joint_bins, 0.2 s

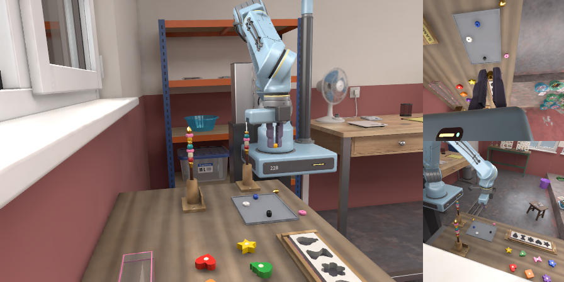R joints 42 34 34 99 -40 63 -24, 544 -169 173, 0 0 -100, -13 99 0, 11. Torso joints 497. Camera 1278 -432 330, -97 13 -19, 14 99 -4

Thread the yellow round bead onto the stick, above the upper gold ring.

146 108 133 145 138 128 113 0 128
